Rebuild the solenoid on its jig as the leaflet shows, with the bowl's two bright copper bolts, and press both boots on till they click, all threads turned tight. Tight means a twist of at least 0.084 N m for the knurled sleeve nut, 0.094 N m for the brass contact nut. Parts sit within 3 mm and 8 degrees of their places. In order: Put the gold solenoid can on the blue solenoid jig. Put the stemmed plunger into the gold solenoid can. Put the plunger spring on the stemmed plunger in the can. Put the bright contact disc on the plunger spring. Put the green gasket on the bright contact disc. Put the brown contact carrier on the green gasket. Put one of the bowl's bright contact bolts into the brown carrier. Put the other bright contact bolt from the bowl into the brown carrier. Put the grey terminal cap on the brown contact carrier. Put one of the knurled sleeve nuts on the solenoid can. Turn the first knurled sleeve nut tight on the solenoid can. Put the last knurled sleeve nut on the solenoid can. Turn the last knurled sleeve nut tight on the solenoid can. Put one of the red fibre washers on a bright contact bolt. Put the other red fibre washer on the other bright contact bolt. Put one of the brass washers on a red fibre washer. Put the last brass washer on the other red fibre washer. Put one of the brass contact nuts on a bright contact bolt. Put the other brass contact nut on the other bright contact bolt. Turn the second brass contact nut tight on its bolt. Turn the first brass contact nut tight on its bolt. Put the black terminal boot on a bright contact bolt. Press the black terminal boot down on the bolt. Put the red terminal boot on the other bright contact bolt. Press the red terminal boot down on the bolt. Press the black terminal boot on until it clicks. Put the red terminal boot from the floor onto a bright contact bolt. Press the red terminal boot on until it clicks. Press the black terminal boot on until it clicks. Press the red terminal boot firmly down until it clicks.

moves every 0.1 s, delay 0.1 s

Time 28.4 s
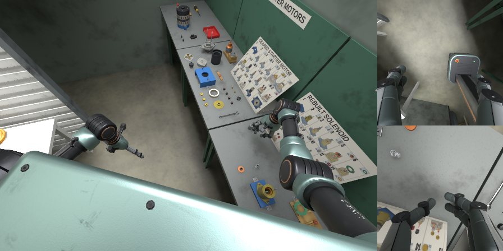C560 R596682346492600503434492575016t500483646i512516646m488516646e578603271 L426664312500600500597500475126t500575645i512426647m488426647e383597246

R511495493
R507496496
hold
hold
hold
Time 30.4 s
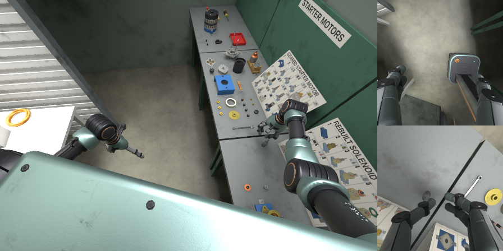C559 R601681345492600502434493575016t500483646i512516646m488516646e580604271 L426664313500600500597500475126t500575645i512426647m488426647e383598247

hold
hold
hold
R504499497500502500500
R509500496500504500500
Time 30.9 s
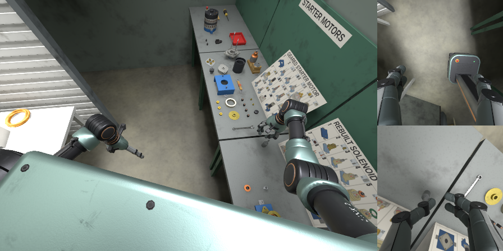C559 R601681344492600502435493576016t500483646i512516646m488516646e580604270 L426664312500600500597500475126t500575645i512426647m488426647e383597247

R516500492500506500500
R522500487500509500500
R523500486500509500500
R517501489501507500500
R510502494501504500500
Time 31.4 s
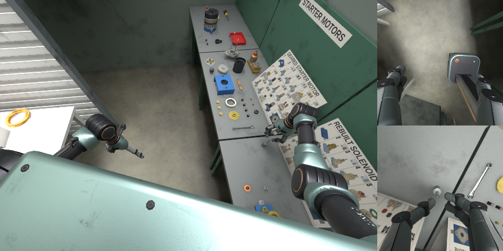C560 R610681339492600503445493584016t500483646i512516646m488516646e584605266 L426664312500600500597500475126t500575645i512426647m488426647e382597246

R504504497
R500503499
hold
hold
hold
